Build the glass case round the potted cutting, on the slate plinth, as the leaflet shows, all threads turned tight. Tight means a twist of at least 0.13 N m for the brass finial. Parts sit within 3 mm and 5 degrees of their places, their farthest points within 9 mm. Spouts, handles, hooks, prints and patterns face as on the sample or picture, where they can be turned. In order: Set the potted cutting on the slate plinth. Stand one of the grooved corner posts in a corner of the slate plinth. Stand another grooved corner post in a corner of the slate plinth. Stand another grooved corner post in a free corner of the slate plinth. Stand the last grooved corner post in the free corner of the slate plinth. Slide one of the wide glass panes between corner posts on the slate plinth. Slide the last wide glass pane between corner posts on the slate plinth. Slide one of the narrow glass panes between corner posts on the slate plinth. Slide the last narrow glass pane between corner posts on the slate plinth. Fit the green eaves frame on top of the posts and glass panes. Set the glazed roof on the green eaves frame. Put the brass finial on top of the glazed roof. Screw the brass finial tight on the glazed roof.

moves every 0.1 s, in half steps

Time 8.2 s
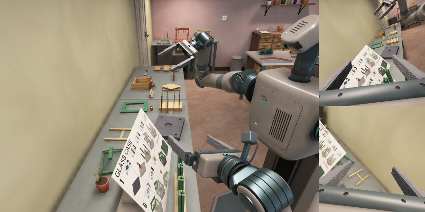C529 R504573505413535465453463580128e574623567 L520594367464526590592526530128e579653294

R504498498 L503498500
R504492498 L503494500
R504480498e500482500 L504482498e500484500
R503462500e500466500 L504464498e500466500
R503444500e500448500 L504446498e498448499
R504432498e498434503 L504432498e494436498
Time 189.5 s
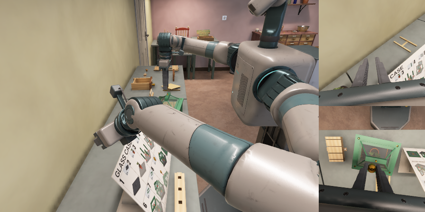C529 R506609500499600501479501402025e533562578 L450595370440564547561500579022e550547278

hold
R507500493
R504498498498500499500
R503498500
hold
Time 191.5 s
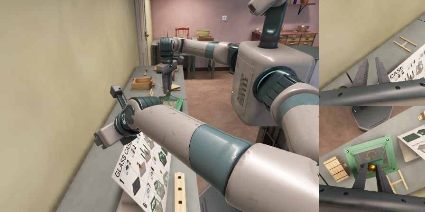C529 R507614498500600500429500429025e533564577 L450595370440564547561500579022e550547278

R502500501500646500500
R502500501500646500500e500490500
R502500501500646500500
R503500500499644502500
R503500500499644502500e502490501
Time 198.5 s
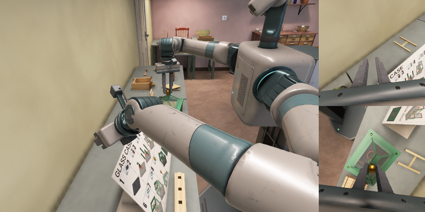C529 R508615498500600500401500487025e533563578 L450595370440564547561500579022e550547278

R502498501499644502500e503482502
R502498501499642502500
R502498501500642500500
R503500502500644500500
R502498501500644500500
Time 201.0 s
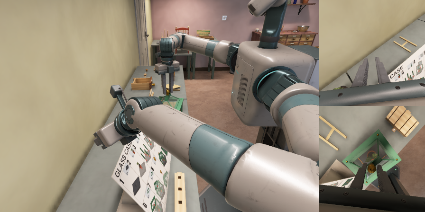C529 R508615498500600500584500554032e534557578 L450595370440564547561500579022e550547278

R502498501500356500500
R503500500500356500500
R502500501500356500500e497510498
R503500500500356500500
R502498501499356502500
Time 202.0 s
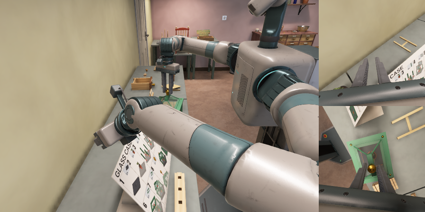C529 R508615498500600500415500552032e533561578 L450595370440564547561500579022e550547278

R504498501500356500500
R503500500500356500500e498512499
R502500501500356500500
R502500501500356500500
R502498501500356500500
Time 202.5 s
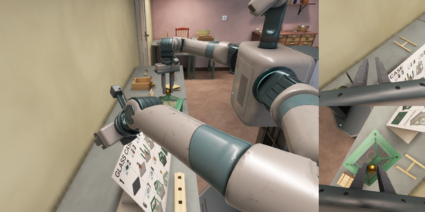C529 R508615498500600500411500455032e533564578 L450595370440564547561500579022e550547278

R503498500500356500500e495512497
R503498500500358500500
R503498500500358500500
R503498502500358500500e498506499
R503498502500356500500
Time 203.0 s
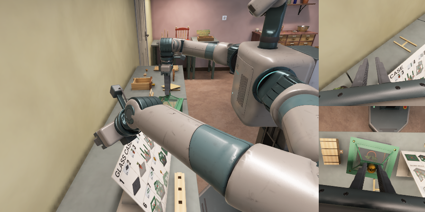C529 R508615498500600500490500401032e532566577 L450595370440564547561500579022e550547278

R503500502500364500500
R502500501500400500500
hold
R502498501
R502498501499496502491
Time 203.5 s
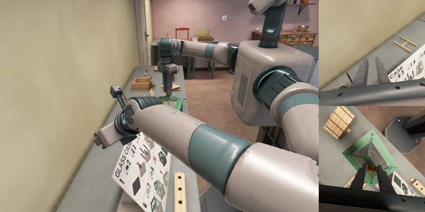C529 R508615498501600500551499414032e532567577 L450595370440564547561500579022e550547278

hold
hold
hold
hold
hold
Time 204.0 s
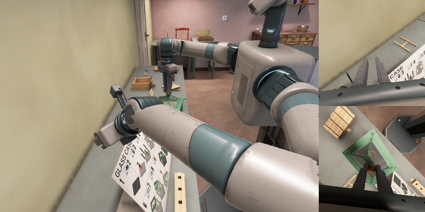C529 R508615498500600500551499414025e532567577 L450595370440564547561500579022e550547278

R503498500500544500500
R503498500500590500500
R503498500500626500500e500486500
R502498501500638500500
R502498501500642500500
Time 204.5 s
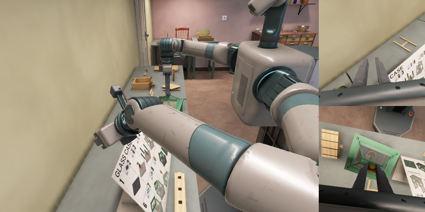C529 R508615498500600500487500401025e532566577 L450595370440564547561500579022e550547278

R502498501500644500500
R503498500500644500500
R503498500500644500500e499488502
R502498501500644500500
R502498501500644500500
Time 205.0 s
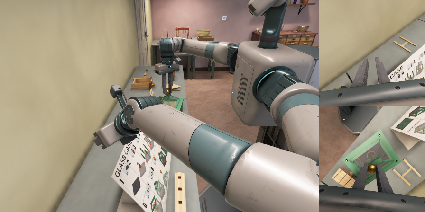C529 R508615498500600500409500459025e533564577 L450595370440564547561500579022e550547278

R503498502500644500500
R504498501500644500500e500490500
R503498500500644500500
R502498501499642502500
R502498501499642502500e503486502
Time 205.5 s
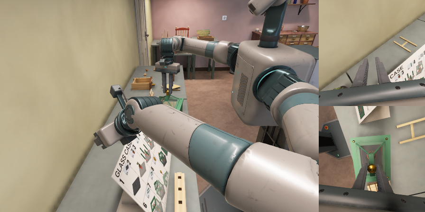C529 R508615498499600500416499555025e533562578 L450595370440564547561500579022e550547278

R502498501500642500500
R502498501500644500500
R503498500500644500500
R504500501500644500500e500490500
R504498501500644500500
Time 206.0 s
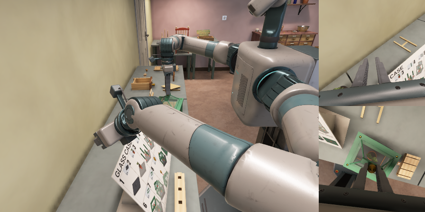C529 R508615498500600500502500600025e533560578 L450595370440564547561500579022e550547278

R503498502500644500500
R502498501500644500500
R502498501500644500500e500490500
R502498501500644500500
R503498500500644500500
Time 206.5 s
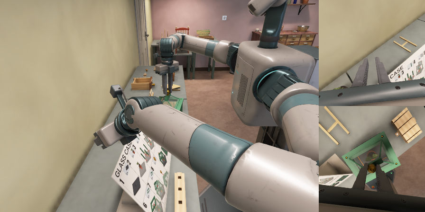C529 R508615498500600501580500560025e534557578 L450595370440564547561500579022e550547278

R503498500500636500500e502486501
R503498500500600500500
R502498501500556500507
hold
hold
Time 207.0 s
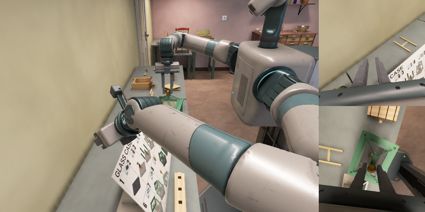C529 R508615498500600500600500499032e534555578 L450595370440564547561500579022e550547278

hold
R503500502500492500500
R503500502500456500500
R504500501500412500500
R503498500500378500500
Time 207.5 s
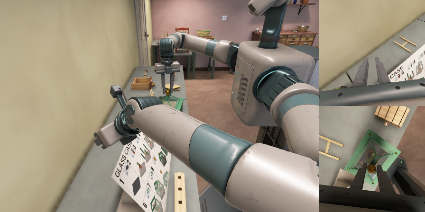C529 R508615498501600500598499518032e534556578 L450595370440564547561500579022e550547278

R503498500500362500500e495508497
R500498500499358502500
R502500501499356502500
R502498501499356502500
R502498501502356501500
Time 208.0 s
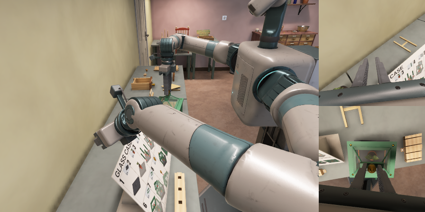C529 R508615498500600500529500596032e534558578 L450595370440564547561500579022e550547278

R502498501502356501500e497506498
R503500500500356500500
R503500500500356500500
R503500500500356500500
R502498501500356500500
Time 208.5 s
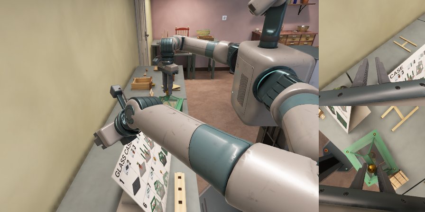C529 R508616498499600500434499575032e533561578 L450595370440564547561500579022e550547278

R502498501500356500500e498512499
R502498501500356500500
R503500502500356500500
R504498501500356500500e497512500
R503498500500358500500
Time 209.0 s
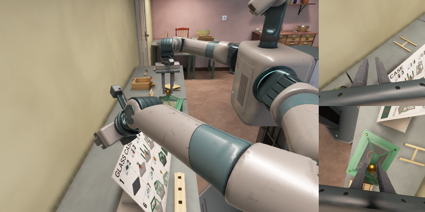C529 R508615498499600500400499494032e533563578 L450595370440564547561500579022e550547278

R503498500500358500500
R502500501500356500500e497506498
R502498501500356500500
R502498501500356500500
R502498501500356500500
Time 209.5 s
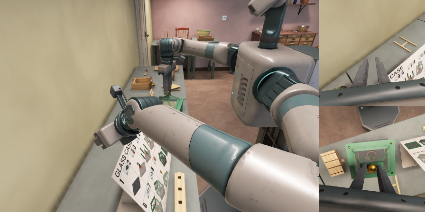C529 R508615498500600499461499408032e533565578 L450595370440564547561500579022e550547278

R503500502500356500500
R503500502502356501500e497508498
R503498500502364501500
R503498500502402501500
R503498500500446500500
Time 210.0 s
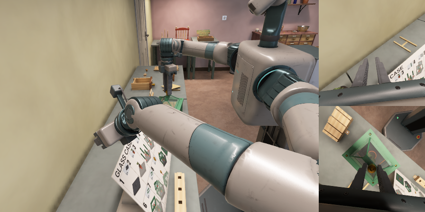C529 R508615498500600500547500412032e532567577 L450595370440564547561500579022e550546278

hold
R503498502500496500491
hold
R502500501500500500500
hold
R502500501
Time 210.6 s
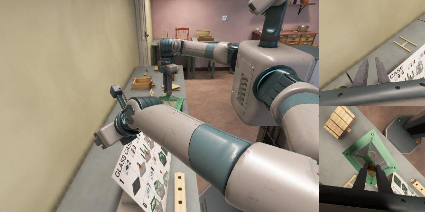C529 R508615498500600500551500414025e532567577 L450595370440564547561500579022e550546278

hold
hold
R502500501500544500500
R502500501500590500500
R502500501500628500500
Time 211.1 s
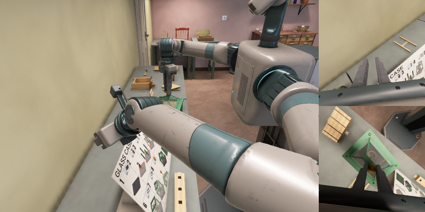C529 R508615498500600500535500406025e532567577 L450595370440564547561500579022e550546278

R502500501500640500500e504488505
R502500501500642500500
R502500501500642500500
R502500501499644502500
R502500501499644502500
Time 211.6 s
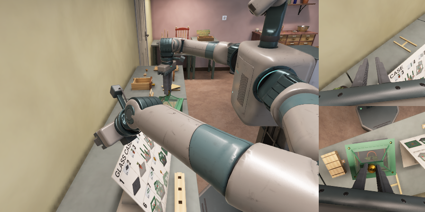C529 R508615498500600500441500420025e533565577 L450595370440564547561500579022e550547278

R502500501500644500500e500490503
R502500501500644500500
R502500501500644500500
R502500501500644500500e502486501
R502500501500642500500
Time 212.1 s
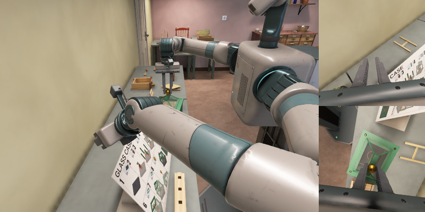C529 R508615498500600500400500498025e533563578 L450595370440564547561500579022e550547278

R502500501499642502500
R502500501500642500500
R502500501500644500500
R502500501500644500500e500486500
R502500501500644500500
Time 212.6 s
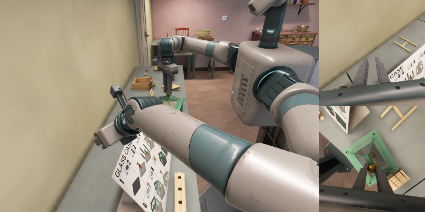C529 R508615498500600500453500589025e533561578 L450595370440564547561500579022e550547278

R502500501500644500500
R502500501500644500500
R502500501502644501500
R503500502502644501500
R503500502500644500500e501486498
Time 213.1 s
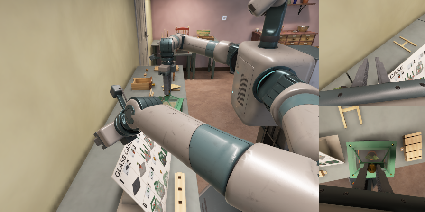C529 R508615498500600500541500591025e533558578 L450595370440564547561500579022e550547278

R503500502500644500500
R503500502500642500500
R503500500500636500500
R503500500500600500500
R503500500500558500507
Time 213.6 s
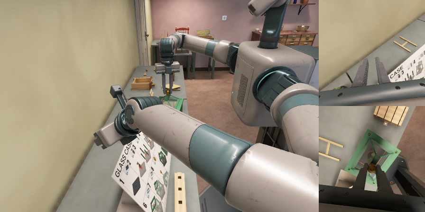C529 R508616498500600500600500509025e534556578 L450595370440564547561500579022e550547278

hold
hold
hold
R502498501500492500500
R502498501500454500500
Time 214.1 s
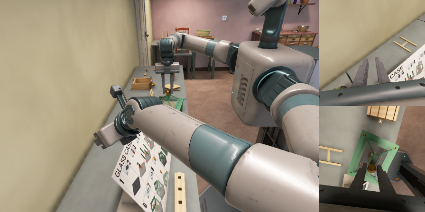C529 R508616498500600500600500499032e534556578 L450595370440564547561500579022e550547278

R502498501500410500500e497506498
R502498501500376500500
R502498501499362502500
R502498501499358502500e500510500
R503500502500356500500
